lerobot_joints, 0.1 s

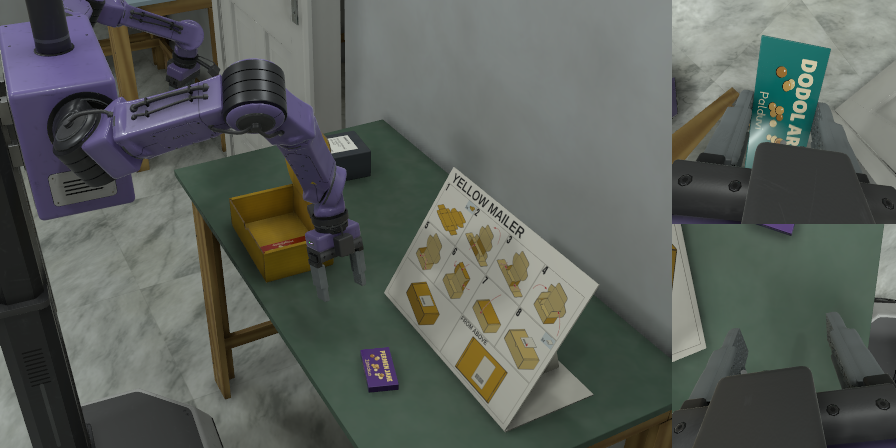R joints 121 31 21 108 -71 -54 153, 468 -302 97, 5 -24 -97, -98 -22 0, 74. L joints 79 80 68 63 -69 -79 141, 377 693 68, -17 19 -97, 75 66 0, 54. Torso joints 789. Base. Camera 4 -1478 1091, 30 77 -56, 93 -37 -1
{"right_j1.pos": 121.4, "right_j2.pos": 31.4, "right_j3.pos": 20.6, "right_j4.pos": 107.8, "right_j5.pos": -71.4, "right_j6.pos": -53.8, "right_j7.pos": 152.6, "right_grip.pos": 79, "left_j1.pos": 79.3, "left_j2.pos": 79.6, "left_j3.pos": 68.0, "left_j4.pos": 63.3, "left_j5.pos": -68.7, "left_j6.pos": -79.0, "left_j7.pos": 141.2, "left_grip.pos": 58, "t1.pos": 789.0, "forward.pos": 0.0, "left.pos": 0.0, "turn_left.pos": 0.0}

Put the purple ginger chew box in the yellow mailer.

{"right_j1.pos": 119.7, "right_j2.pos": 35.6, "right_j3.pos": 17.7, "right_j4.pos": 98.5, "right_j5.pos": -62.2, "right_j6.pos": -56.4, "right_j7.pos": 154.4, "right_grip.pos": 79, "left_j1.pos": 79.6, "left_j2.pos": 79.8, "left_j3.pos": 68.0, "left_j4.pos": 63.6, "left_j5.pos": -68.8, "left_j6.pos": -79.3, "left_j7.pos": 141.4, "left_grip.pos": 57, "t1.pos": 787.8, "forward.pos": -0.1, "left.pos": 0.0, "turn_left.pos": 0.0}
